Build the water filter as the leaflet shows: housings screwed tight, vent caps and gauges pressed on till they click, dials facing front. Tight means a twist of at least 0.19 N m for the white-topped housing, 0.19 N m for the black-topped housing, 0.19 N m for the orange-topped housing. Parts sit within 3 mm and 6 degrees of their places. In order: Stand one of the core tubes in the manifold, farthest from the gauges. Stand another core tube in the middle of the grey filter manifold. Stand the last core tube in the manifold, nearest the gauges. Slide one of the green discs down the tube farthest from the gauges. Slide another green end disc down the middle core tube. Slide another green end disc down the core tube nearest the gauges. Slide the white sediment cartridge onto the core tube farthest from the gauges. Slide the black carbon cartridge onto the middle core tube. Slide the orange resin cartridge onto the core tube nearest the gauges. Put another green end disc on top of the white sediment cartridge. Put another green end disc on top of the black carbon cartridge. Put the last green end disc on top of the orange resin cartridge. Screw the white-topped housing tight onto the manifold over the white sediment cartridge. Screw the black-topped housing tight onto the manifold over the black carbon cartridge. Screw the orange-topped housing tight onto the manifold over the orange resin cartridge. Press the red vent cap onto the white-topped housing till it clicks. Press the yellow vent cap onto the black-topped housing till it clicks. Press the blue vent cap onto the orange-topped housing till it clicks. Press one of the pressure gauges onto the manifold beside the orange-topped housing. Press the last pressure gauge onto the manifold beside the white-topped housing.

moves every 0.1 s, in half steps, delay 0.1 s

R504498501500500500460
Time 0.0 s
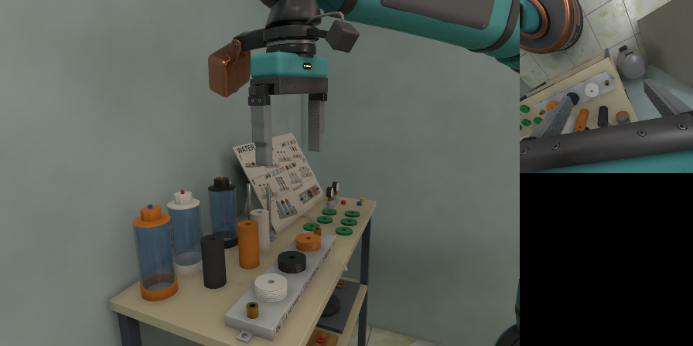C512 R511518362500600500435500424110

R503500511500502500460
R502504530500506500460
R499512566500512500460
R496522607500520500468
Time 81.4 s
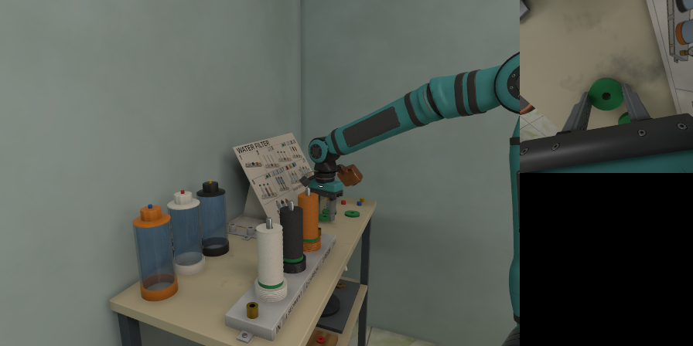C512 R551598513500600500430500571047

R469374428
R461374405
R453382390
R450390381
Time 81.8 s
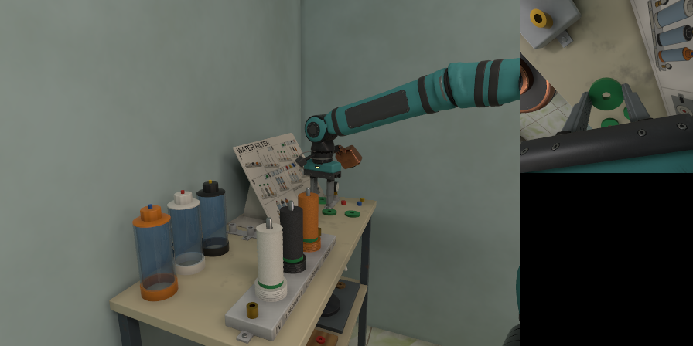C512 R546579502501600501430500571047

R447394376
R446398372
R445402369498502501500
R443408367
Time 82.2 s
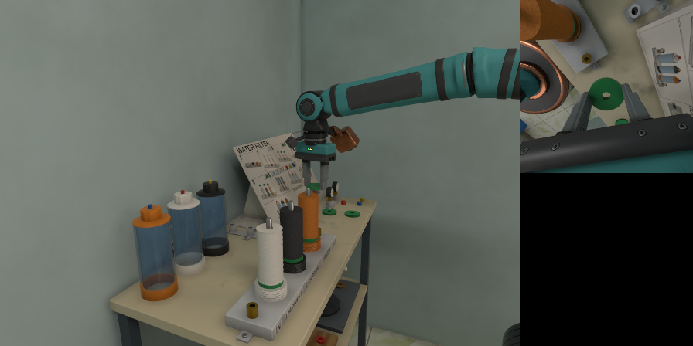C512 R536560479501600501430500572047

R441416362
R440424357
R437434352
R436444350
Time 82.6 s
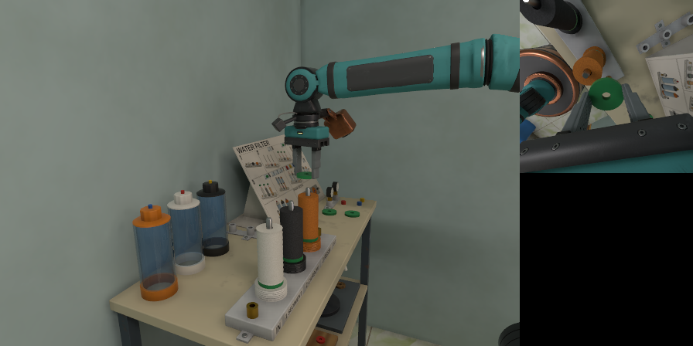C512 R528549459501600501431500572047

R434458347
R435468345
R434480343
R434488343
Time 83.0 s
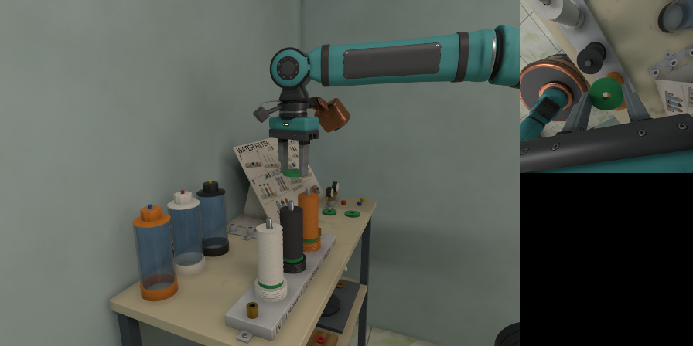C512 R516541432501600501431500572047

R433498345
R437508354
R448530378
R462552410
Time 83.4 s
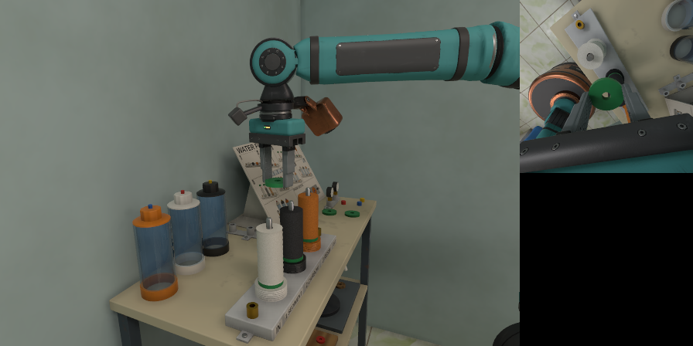C512 R506542411500600501431500572047

R479560444
R490552472
R497534489
hold
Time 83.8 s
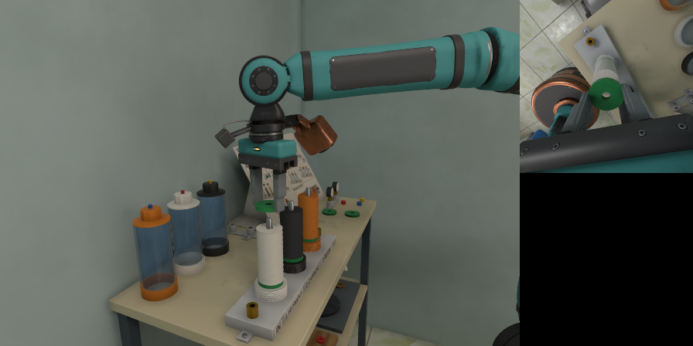C512 R502550401500600500431500572047

R502504499
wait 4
R504498501
hold
R506496502
R504496501
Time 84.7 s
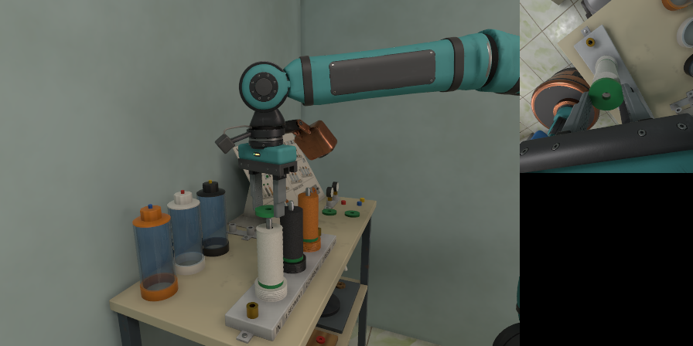C512 R502552401500600500431500572047

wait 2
R502502501
R502506501
R502512501
R502518501
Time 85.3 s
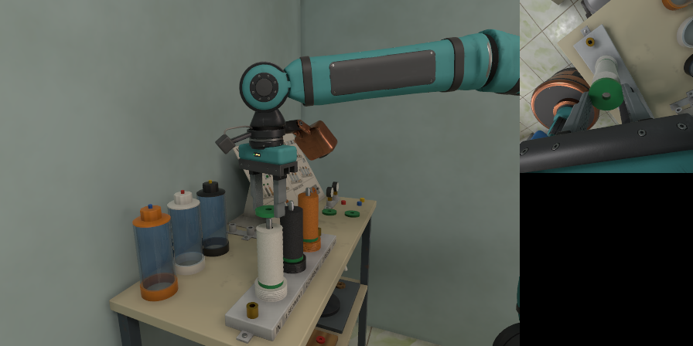C512 R502552401500600500431500572047

R504524501
R504528499
R504528499
R502524499
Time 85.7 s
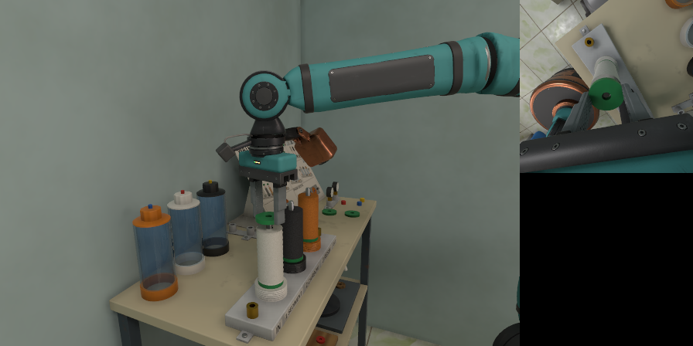C512 R502556401500600500431500572047

hold
hold
hold
hold
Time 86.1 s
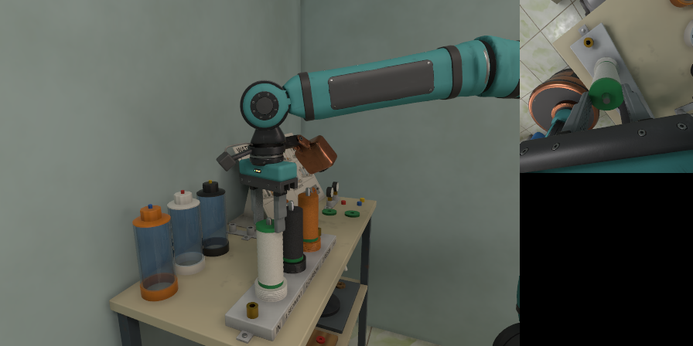C512 R502560401500600500431500572047

R502498501500500500516
hold
hold
hold
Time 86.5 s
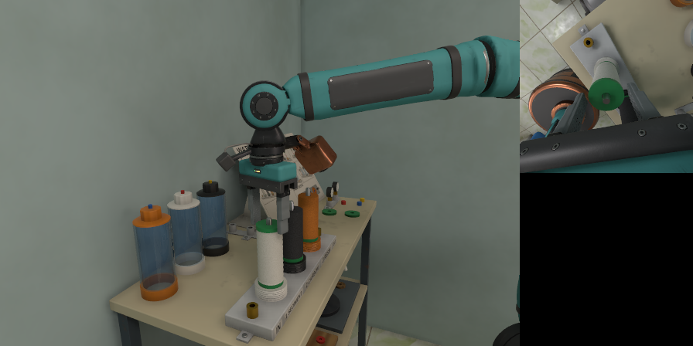C512 R502560401501600500431500572063

R504488501
R504470501
R511454514
R525444535
R544448569500502500500
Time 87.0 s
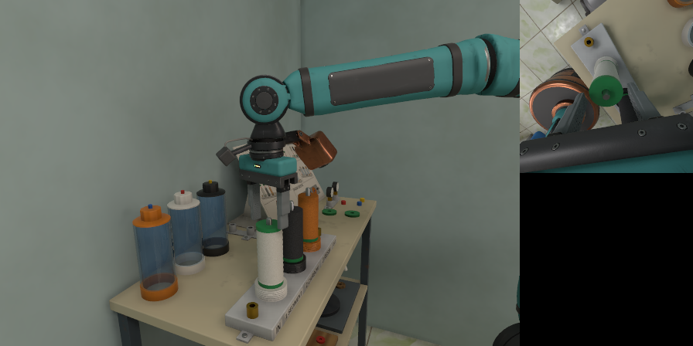C512 R503556402501600500431500572063

R566458603
R581470628500504500500
R590478641502504501500
R593482646502504501500
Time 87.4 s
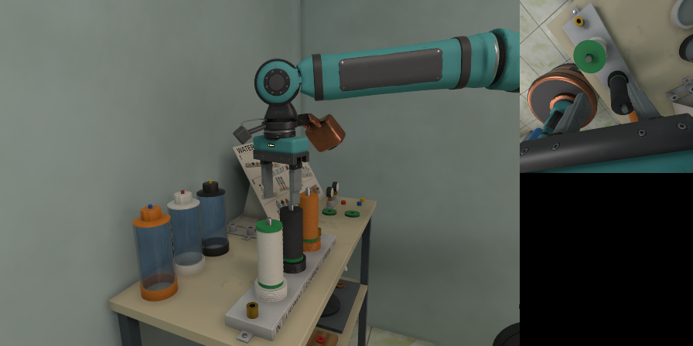C512 R511549416500600499431501573063

R593486646502504501500
R594492649502504501500
R594500649
R594512649502504499500
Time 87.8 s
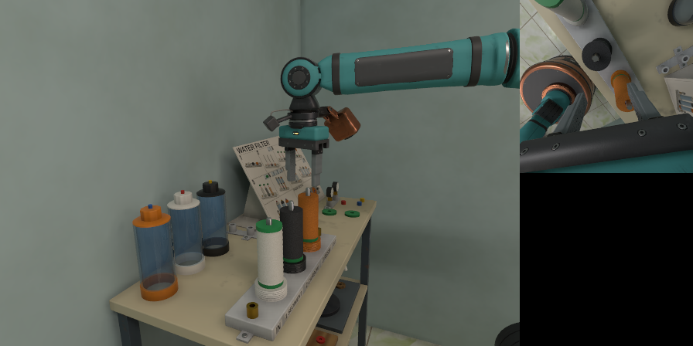C512 R525547439500600499433500574063

R593520646502504499500
R591530646502504499500
R591540644502504499500
R590550641502504499500
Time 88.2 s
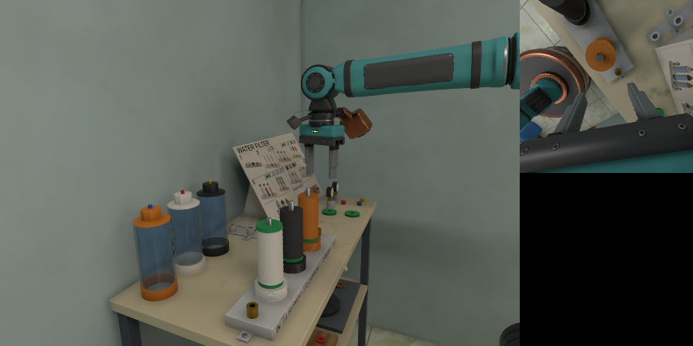C512 R540550463500600499434501575063

R588558639502504499500
R587566638502504499500
R585572636502504499500
R584576633
